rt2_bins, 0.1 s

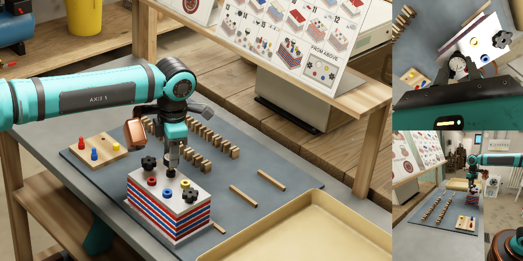R 578 -158 176, 0 0 -100, -47 -88 0, 38. Base. Camera -331 -1087 1146, 60 56 -56, 71 -71 5

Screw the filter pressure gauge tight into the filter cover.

0 128 128 126 128 128 128 255 128 128 128
